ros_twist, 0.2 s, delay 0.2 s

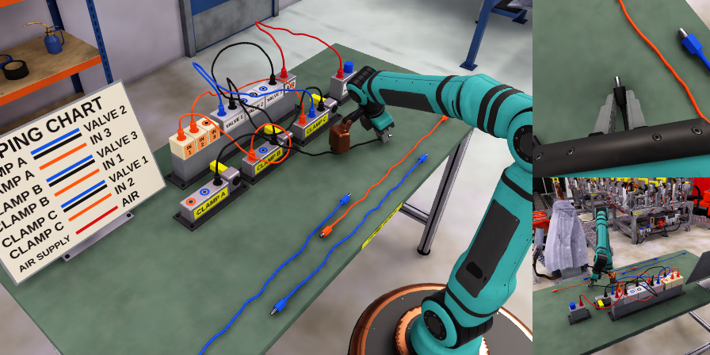R 509 -245 29, -14 -40 -91, -94 33 0, 17. Base. Camera -70 816 908, 53 -51 -67, -70 -72 0

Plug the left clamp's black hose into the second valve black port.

twist: {linear: {x: 0.050, y: 0.039, z: 0.198}, angular: {x: 0.46, y: -0.25, z: -0.49}}
gripper: {position: 0.000}
cmd_vel: {linear: {x: 0.000, y: 0.000}, angular: {z: 0.00}}
